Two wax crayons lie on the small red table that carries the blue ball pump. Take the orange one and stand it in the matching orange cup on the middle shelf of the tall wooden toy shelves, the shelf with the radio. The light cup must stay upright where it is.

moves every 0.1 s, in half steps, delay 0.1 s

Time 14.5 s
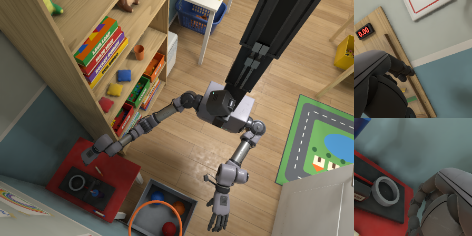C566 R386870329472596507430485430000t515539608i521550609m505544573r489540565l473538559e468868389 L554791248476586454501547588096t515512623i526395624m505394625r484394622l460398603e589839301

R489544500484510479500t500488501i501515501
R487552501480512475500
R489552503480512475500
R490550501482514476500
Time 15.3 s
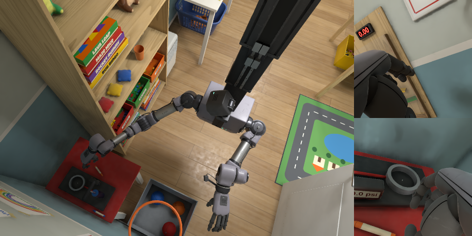C566 R383892329509598482415498448013t515527609i523566610m505544574r489540566l473538560e465867393 L554791248476586454501547588096t515512623i526395624m505394625r484394622l460398603e589839301

R496552504482514476500
R497548503482512479500
R497542503484512482500
R499532504489510486500
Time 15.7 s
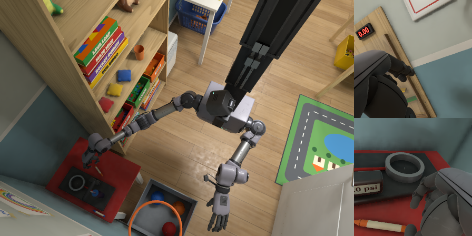C566 R383902329522593469411506455013t515527609i523566610m505544574r489540566l473538560e465866395 L554791248476586454501547588096t515512623i526395624m505394625r484394622l460398603e589839301

R500524503491508489500
R500516503494504494500
R500506500497502497500
R500502500
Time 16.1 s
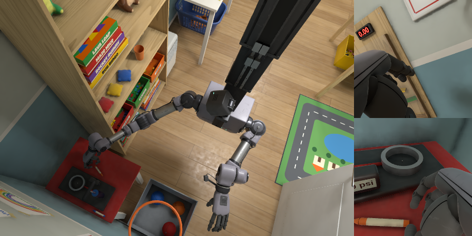C566 R383906330527589463409510459013t515527609i523566610m505544574r489540566l473538560e465867396 L554791248476586454501547588096t515512623i526395624m505394625r484394622l460398603e589839301

hold
hold
R501502499
R504504496
R506506494
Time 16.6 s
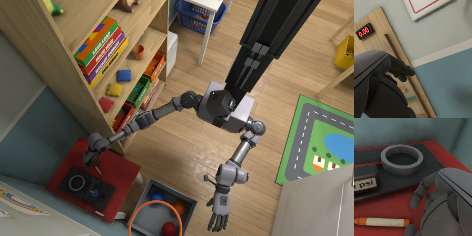C566 R383906329527589463409510459013t515527609i523566610m505544574r489540566l473538560e465867395 L554791248476586454501547588096t515512623i526395624m505394625r484394622l460398603e589839301

R506508494
R506510494501498501500
R504508496
R503508494
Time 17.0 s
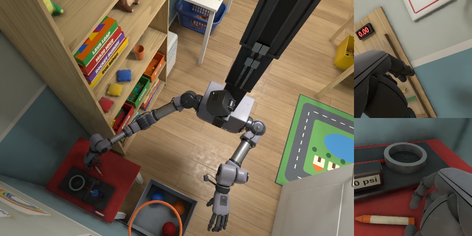C566 R384908328526589463410510459013t515527609i523566610m505544574r489540566l473538560e466868395 L554791248476586454501547588096t515512623i526395624m505394625r484394622l460398603e589839301

R503510494
R503510497
R501512499
R501512499
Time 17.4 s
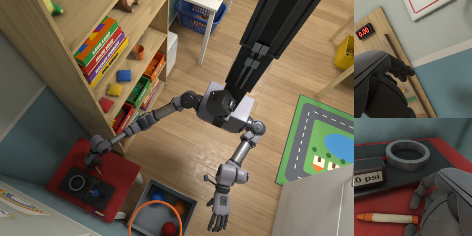C566 R385911327526589463410510459013t515527609i523566610m505544574r489540566l473538560e466868394 L554791248476586454501547588096t515512623i526395624m505394625r484394622l460398603e589839301

R500510500
R500510500
R499512501
R501500501i500501500
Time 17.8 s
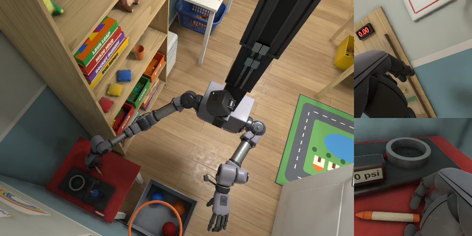C566 R384912327526589463409509459013t516526608i523565609m505544574r489540566l473538560e466868394 L554791248476586454501547588096t515512623i526395624m505394625r484394622l460398603e589839301

hold
hold
hold
hold
hold
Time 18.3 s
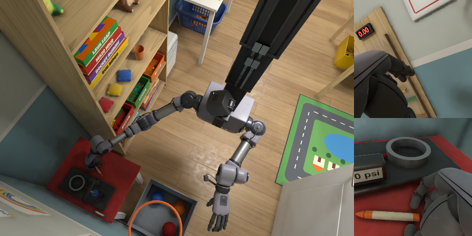C566 R385912327526589463410510459013t516527609i523566609m505544574r489540566l473538560e466869394 L554791248476586454501547588096t515512623i526395624m505394625r484394622l460398603e589839301

Rt500503500i500498500
Rt500505500i500495500
hold
R500502500i500495500
Ri500495500
Rt500502500i500495500
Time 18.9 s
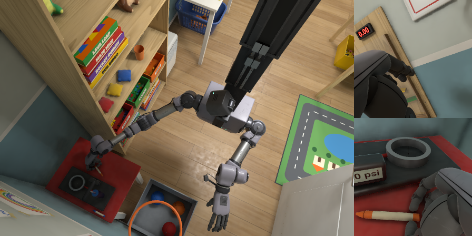C566 R385912327526589463409510459006t516531608i522560609m505544574r489540566l473538560e466869394 L554791248476586454501547588096t515512623i526395624m505394625r484394622l460398603e589839301

R500502500t500502500i500495500
Rt500503500i500495500
Rt500501500i500498500
Rt500501499i500499499m500500499r500500499l500500499
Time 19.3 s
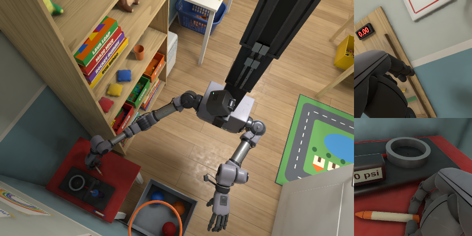C566 R385912327526589463409510459002t516533608i522555610m505544574r489540566l473538560e466869394 L554791248476586454501547588096t515512623i526395624m505394625r484394622l460398603e589839301

Rt500503498i500497497m500500497r500500497l500500497
Ri500497498
Rt500504499m500500497r500500497l500500497
Rt500502500i500498500m500500497r500500497l500500498
Rm500500497l500501498
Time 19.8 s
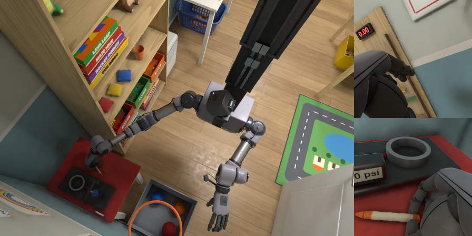C566 R385912327526589463409510459001t516533607i522555609m505544571r489540563l473538556e466869394 L554791248476586454501547588096t515512623i526395624m505394625r484394622l460398603e589839301

Rr500501498
hold
R501500501t500504499i500497498m500500499
R501494501i500496498l500500499
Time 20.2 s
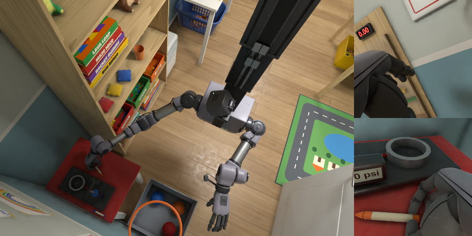C566 R385912327526589463409510459001t516533608i522555609m505544568r488541560l473539555e466869394 L554791248476586454501547588096t515512623i526395624m505394625r484394622l460398603e589839301

R499486501t500503500i500497499m500500499r500500499
R497472503
R497460503t501503499i500498499r500501500
R494448506i500497499m500500501r500500501l500500501
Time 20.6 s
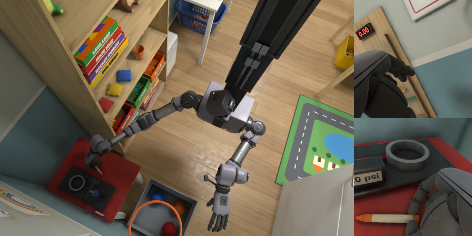C566 R384908328526589463409510459001t515533609i521554609m505544567r488541559l473538554e465868395 L554791248476586454501547588096t515512623i526395624m505394625r484394622l460398603e589839301

R494438508503498503500
R494438511509494514500
R494444514514490523500
R497448517517488525500
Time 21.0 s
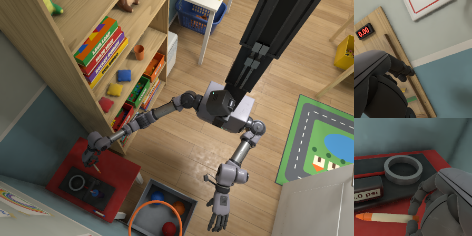C566 R383895330521593468410505456001t515533609i521554610m505544568r488541560l473539555e464866398 L554791248476586454501547588096t515512623i526395624m505394625r484394622l460398603e589839301

R499446518518486527500
R499444518520486528500
R500444520521488530500
R504446518520490528500
